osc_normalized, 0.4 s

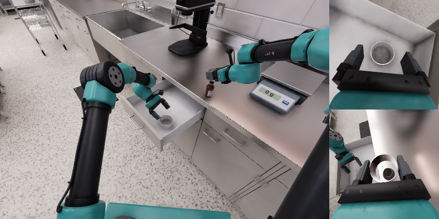R 712 -203 335, 71 50 -50, 58 -82 -1, 60. L 636 58 97, -42 -70 -57, -86 51 0, 94. Camera 49 5 762, 67 5 -74, 7 -100 0

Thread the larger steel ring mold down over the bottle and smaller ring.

[-0.002, -0.006, -0.027, 0.000, 0.000, 0.000, -0.07, -0.004, -0.008, -0.038, -0.001, 0.005, 0.006, -1.00]
